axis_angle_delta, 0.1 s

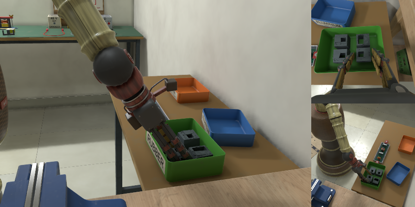R 735 -378 47, 56 10 -82, 16 -99 -1, 62. Camera 580 -1003 451, 14 91 -40, 99 -13 4

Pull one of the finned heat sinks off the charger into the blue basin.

position: -0.5 -0.2 2.6; rotation: -0.56 -0.81 -0.16 0.1
